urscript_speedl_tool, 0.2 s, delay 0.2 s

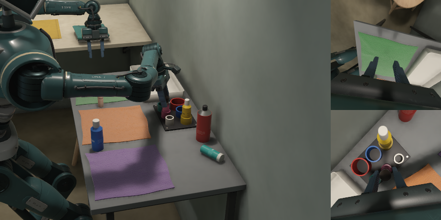R 16 870 1558, 26 96 -7, -26 -1 -97, 36. L -293 826 1896, 6 97 -25, 97 1 26, 42. Base. Camera 947, 1 50 86, 100 -2 0

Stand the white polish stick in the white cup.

speedl(in_tool([-0.182, -0.010, -0.077, 0.02, 0.01, 0.01]), a=5) # right
rq_move(164) # right
speedl(in_tool([0.000, 0.000, 0.000, 0.00, 0.00, 0.00]), a=5) # left
rq_move(158) # left
set_base([0.000, 0.000, 0.00])
